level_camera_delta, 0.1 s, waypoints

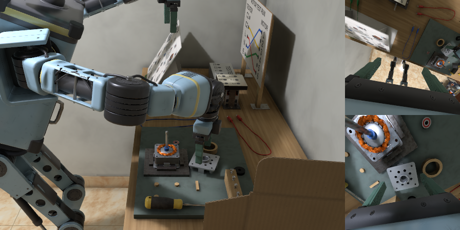R 116 657 967, 0 100 0, 34 0 94, 92. L 1 358 1318, 0 100 0, 19 0 -98, 110. Base. Camera 734, 1 48 88, 100 -3 0

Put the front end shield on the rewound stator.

R507505501500497500500 L500500500500500500500
